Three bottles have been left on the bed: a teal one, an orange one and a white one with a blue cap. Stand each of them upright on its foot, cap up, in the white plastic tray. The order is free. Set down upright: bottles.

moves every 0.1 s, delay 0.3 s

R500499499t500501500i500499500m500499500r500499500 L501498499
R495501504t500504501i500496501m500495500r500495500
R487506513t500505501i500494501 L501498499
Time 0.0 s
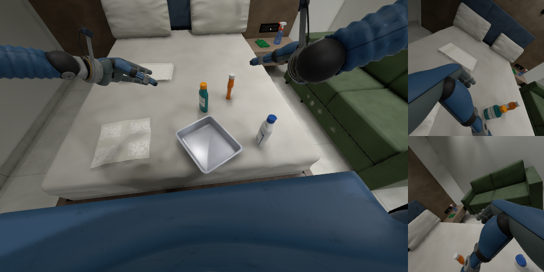C554 R568575398468553579594509532153t526483696i537667699m507668700r478668694e639479306 L432604412583552522541469414153t526517696i537333699m507332700r478331694e336517284

R476512524499499499500t500505501i500495501m500495500r500495500
R465519533497499498500t500505501i500498500m500500501r500497500
R455524535494498495500t500507501i500498500m500499500
R447529532491496492500t499500500i500499500m500497500r500499500
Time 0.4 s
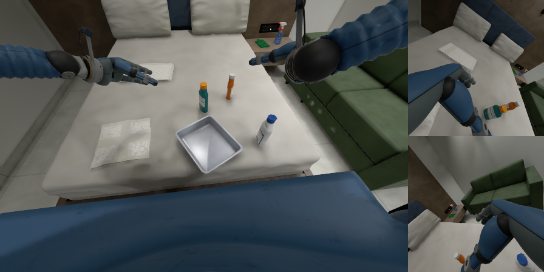C554 R565576400468553579594509532148t527487697i537661700m507663700r478664694e637479308 L432604413583552522541469414153t526517696i537333699m507332700r478331694e336516285

R442532526487494490500t500498500
R439534522485493488500i500501500
R438535523484492488500e429508537
R438535526484492488500e430514535
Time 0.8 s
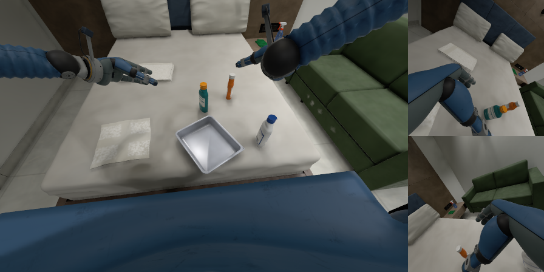C554 R553584410470559574594506533142t526491698i537659700m507661700r478661694e621479320 L432604412583552522542469414153t526517696i537333699m507332700r478331694e336516284

R438535530484493488500e431520533
R439534533485493488500e432525531
R441536534485493488500 L502499498
R442537534485492489500
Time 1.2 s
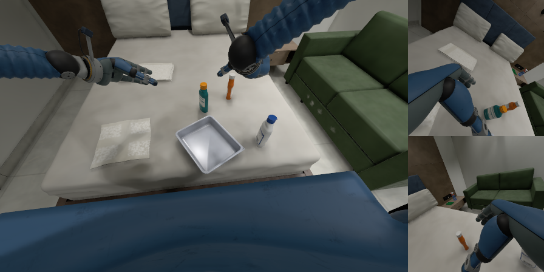C554 R534597417474575561592500539144t526490698i537660700m507660700r478661694e600480331 L432604412583552522542469414153t526517696i537333699m507332700r478331694e336517284

R446542533486492490500
R449546532488493491500
R456549528491494492500
R464550524494496495500
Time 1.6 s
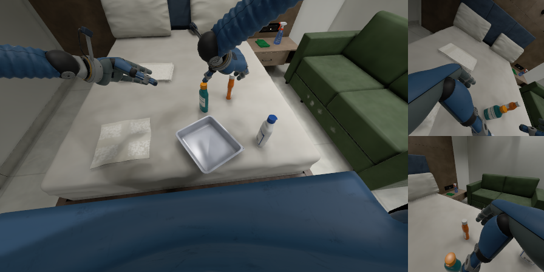C554 R517609427482587546589495545144t526490698i537660700m507660700r478661694e579487340 L433604412583552522542469414153t526517696i537333699m507332700r478331694e336517284

R473548519498497497500
R481545515
R488539511
R493532508502499501500
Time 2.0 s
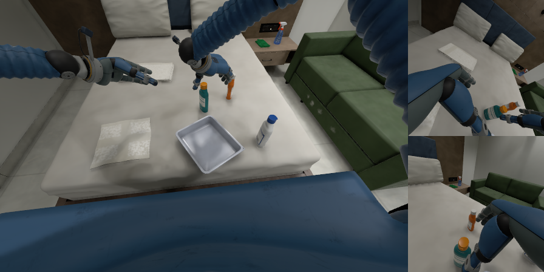C554 R503625434488593534586493550144t527490698i537660700m507660700r478661694e561501346 L433604412583552522542469414153t526517696i537333699m507332700r478331694e336517284

R497522505
R500512502
hold
hold
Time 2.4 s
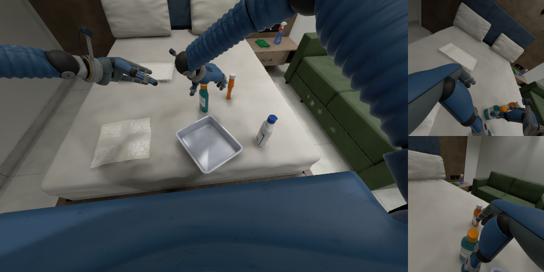C554 R499637438488593533585492551143t527490698i537660700m507660700r478661694e553513348 L433604412583552522542469414153t526517696i537333699m507332700r478331694e336517284

hold
hold
hold
R502498499
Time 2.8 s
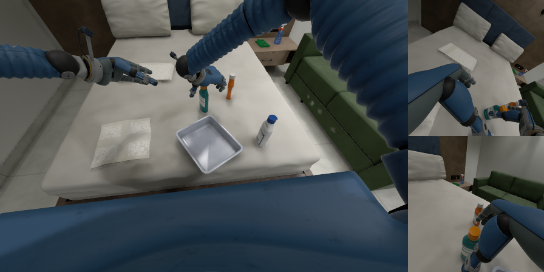C554 R498639439488593534585492552143t526490698i537660700m507660700r478661694e552515349 L433604412583552521541469414153t526517696i537333699m507332700r478331694e336517284

R502497499
hold
R502497499
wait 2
R501504500t500508500i500492500m500492500r500492500
R500509501t500511500i500488500m500489500r500488500
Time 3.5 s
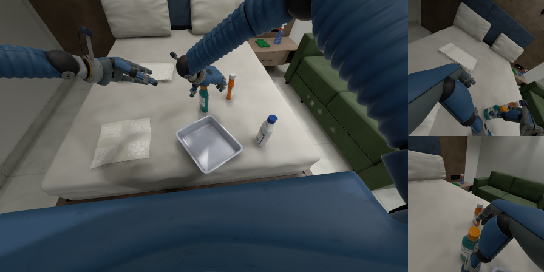C554 R499639439487593534585492552143t526490698i537660700m507660700r478661694e553515349 L433604412583552521541469414153t526517696i537333699m507332700r478331694e336517284

R499514501t500510500i500489500m500489500r500488500
R499515502t500509500i500489500m500488500r500488500
R499515502t500510500i500489500m500488500r500488500
R499515502t500509500i500489500m500488500r500488500
R499516502t500509500i500489500m500488500r500488500
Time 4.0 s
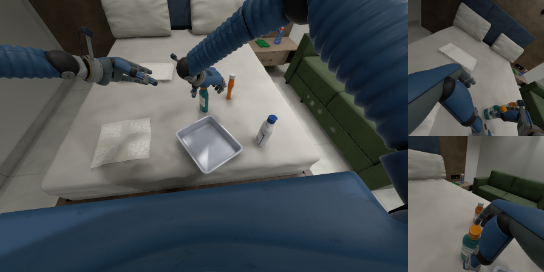C554 R499642439488593534585493552119t527502698i537647700m507647700r478648694e552517349 L433604412583552522541469414153t526517696i537333699m507332700r478331694e336517284

R499516502t500509500i500489500m500488500r500488500
R499515502t500509500i500489500m500489500r500489500
R500513502t500508500i500495500m500495500r500495500
R500509501t500509500i500496500m500497500r500497500
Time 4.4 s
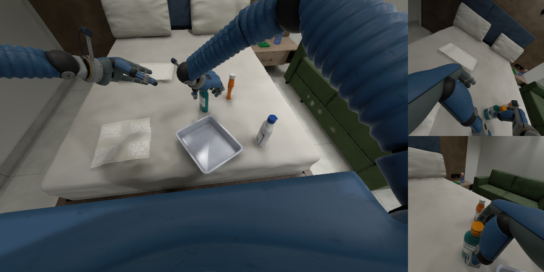C554 R498647440488593534585493552091t527514699i537631700m507631700r478631694e550521350 L433604412583552522541469414153t526517696i537333699m507332700r478331694e336517284

Rt500501499i500497499m500498499
Rt500508499i500492499m500495499
Rt500501500i500499500m500499500
Rt500510499i500497500m500498500
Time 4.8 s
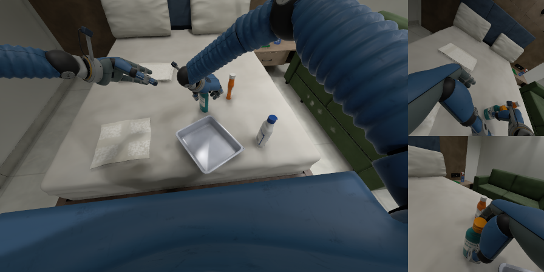C554 R498652441488593534585493552072t527525698i537623700m507623700r478623694e549525350 L433604412583552522541469414153t526517696i537333699m507332700r478331694e336517284

Rt499500500i500503500m500502500
Rt500499500m500502500
hold
hold
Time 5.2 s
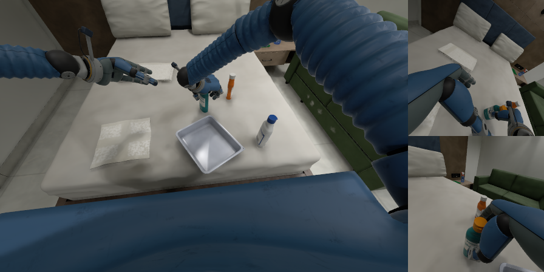C554 R498652441488593534585492552062t527531698i537618699m507620699r478623694e549525350 L433604412583552521541469414153t526517696i537333699m507332700r478331694e336517284

hold
R500498499
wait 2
R501499499t500505500i500496500m500496500r500495500
R501500499
Ri500496500m500496500r500495500
Rt500504500i500496500m500496500r500495500
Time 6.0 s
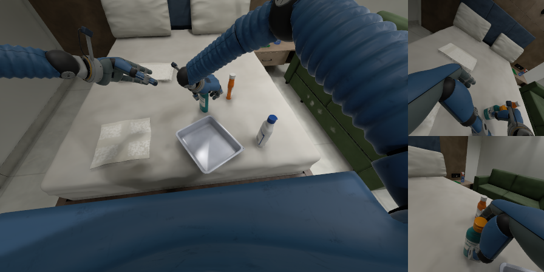C554 R497652441488593534585492552067t527528698i537621699m507622699r478622694e548525350 L433604412583552521541469414153t526517696i537333699m507332700r478331694e336517284

R501499499m500496500r500495500
Rt500503500i500496500m500496500r500495500
Rt499503500i500496500m500496500r500495500
Rt499504500m500496500r500495500
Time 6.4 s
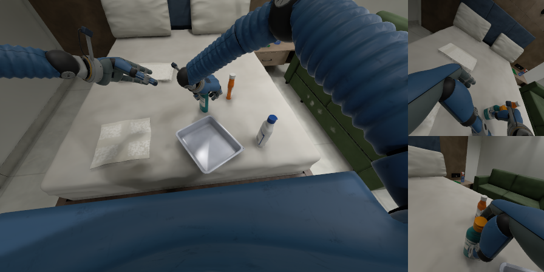C554 R497652441487593534585492552057t527533698i537616699m507617699r478616694e548526350 L433604412583552521541469414153t526517696i537333699m507332700r478331694e336517284

Rt500504500i500497500m500496500r500495500
Rt500504500i500497500m500496500r500495500
Rt500504500i500497500m500496500r500495500
Rt500499500i500497500m500496500r500495500
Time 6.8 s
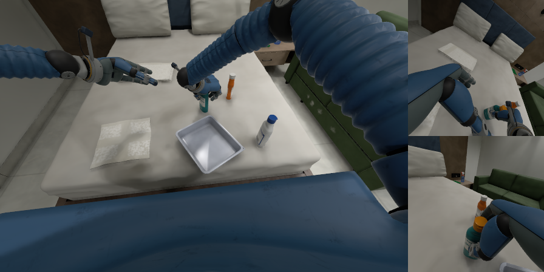C554 R497652441487593534585492552046t526538698i537611699m507611699r478608694e548526350 L433604412583552521541469414153t526517696i537333699m507332700r478331694e336517284

Rt500499500i500497500m500496500r500495500
Ri500496500m500501500r500495500
Ri500496500r500495500
Rt500506499i500499500m500498500r500502500
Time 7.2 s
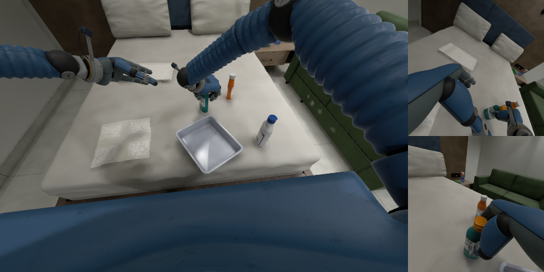C554 R497652441487593534585492552041t526539698i537607699m507606699r478602694e548526350 L433604412583552521541469414153t526517696i537333699m507332700r478331694e336517284

Rt501516497i500495499m500494499
Rt502525494i500489497m500492498
Rt502526493i500486496m500492497
Rt502526493i500484496m500490497r500499500
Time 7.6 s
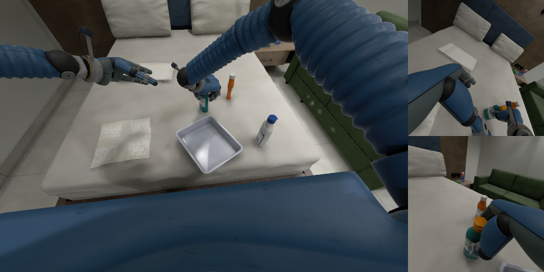C554 R497652441488593534585492552039t526540698i537606700m507606700r478599694e548526350 L433604412583552521541469414153t526517696i537333699m507332700r478331694e336517284

R501497499
R501490499
R501480498
R501466495
R502455490500499500500
R504447479500498500500
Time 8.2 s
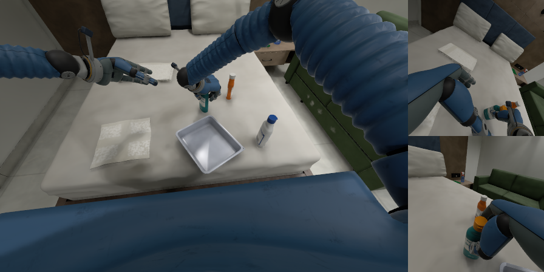C554 R497652441488593534585492552036t526543698i537605700m507605700r478600694e548526350 L433604412583552521541469414153t526517696i537333699m507332700r478331694e336517284

R506445468499497500500
R508451455499496500500
R510460445499495500500
R511473436499494499500
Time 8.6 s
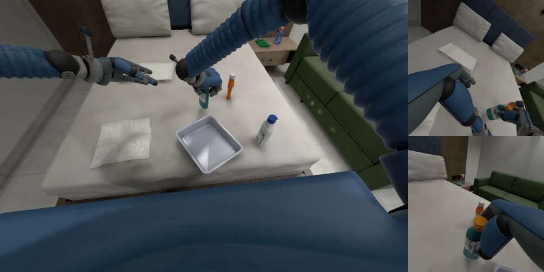C554 R497642439487593535585492552036t526543698i537605700m507605700r478600694e551516349 L433604412583552521541469414153t526517696i537333699m507332700r478331694e336516283

R511484432499494499500e519472491
R512493429498494499500
R512498430498495499500
R512501434498496499500
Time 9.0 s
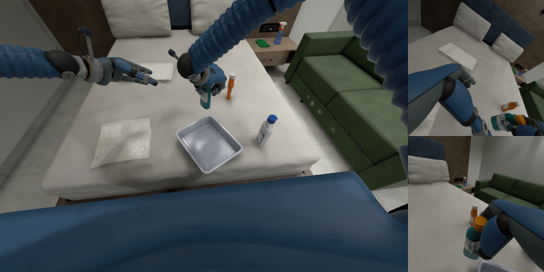C554 R500628422485592535582492557036t526543698i537605700m507605700r478600694e559500345 L433604412583552521541469414153t526517696i537333699m507332700r478331694e336516284

R510504439498497500500
R508507450
R507510460
R505509474
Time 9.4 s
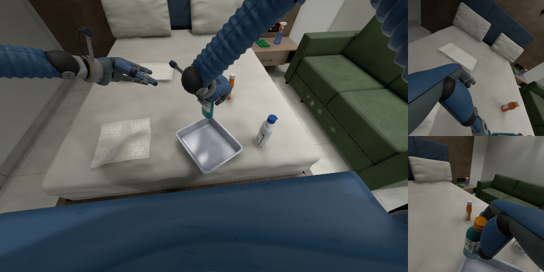C554 R503627401483592534578491562036t526543698i537605700m507605700r478600694e563493343 L433604412583551521541469414153t526517696i537333699m507332700r478331694e336516284

R504505485498500499500
hold
R501499497
hold
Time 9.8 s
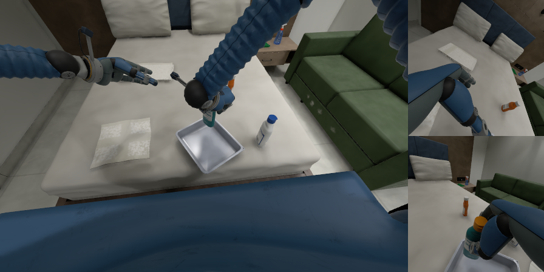C554 R505630390482592534577492563036t526543698i537605700m507605700r478600694e562492342 L433604412583552521541469414153t526517696i537333699m507332700r478331694e337516284

hold
R501510499
R501522499
R501533499
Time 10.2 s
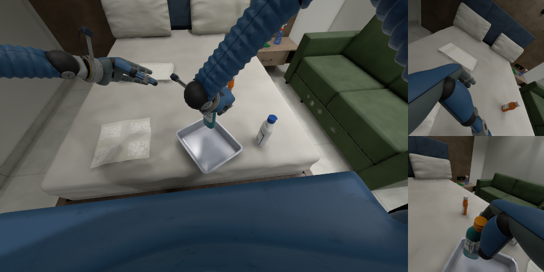C554 R505631389483593533577492563036t526543698i537605700m507605700r478600694e562492342 L433604412583552521541469414153t526517696i537333699m507332700r478331694e336516284

R501536500500500500500
R501534499
R501530499
R501525498
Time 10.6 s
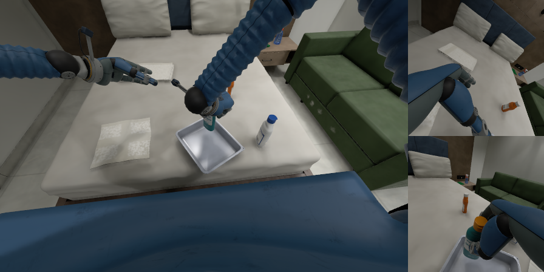C554 R505638389483593532577492563036t526543698i537605700m507605700r478600694e560496344 L433604412583552522542469414153t526517696i537333699m507332700r478331694e336517284

R501521499
R501515499e497520506
R501511499
R501506499
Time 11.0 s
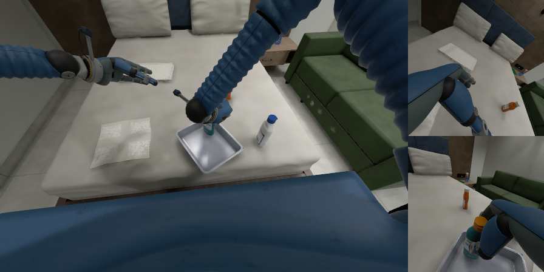C554 R505648389483593532577492563036t526543698i537605700m507605700r478600694e557504347 L433604412583552522541469414153t526517696i537333699m507332700r478331694e336517284

hold
hold
hold
Rt502519496i499488497m501492498
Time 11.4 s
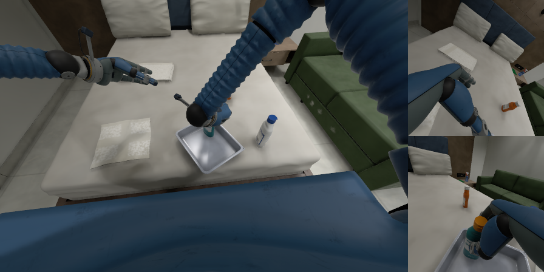C554 R505652389483593532577492563036t526543698i537605700m507605700r478600694e556509348 L433604412583552522541469414153t526517696i537333699m507332700r478331694e336517284

Rt501507499i500496499m500497499
Rt500499500i500501500m500501500r500501500
Rt500498500i500502500m500502500r500503500
Rt500497500i500503500m500504500r500504500
Rt500497500i500504500m500504500r500505500
Rt500489500i500512500m500512500r500514500
R501498499t500486500i500515500m500515500r500514500
